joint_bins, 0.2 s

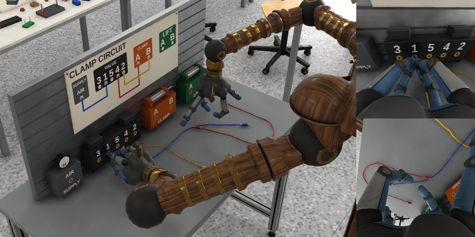R joints 40 86 -102 107 83 -79 81, 643 -133 128, 0 1 -100, 97 -23 0, 24, tips 0 -22 163, 146 0 157, 1 22 162, -145 0 159. L joints 52 72 -132 102 -40 -60 -101, 811 243 66, 98 -9 -17, 6 -71 70, 0, tips 0 5 177, 9 -4 182, -1 -13 179, -11 5 179. Torso joints 400. Base. Camera -218 1160 1286, 50 -62 -61, -78 -63 0

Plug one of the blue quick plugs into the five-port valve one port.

132 131 125 131 129 131 98 31 128 128 128 128 128 128 128 128 128 128 128 128 129 128 128 130 128 127 127 0 128 129 128 129 128 129 128 127 128 127 128 128 127 128 128 128
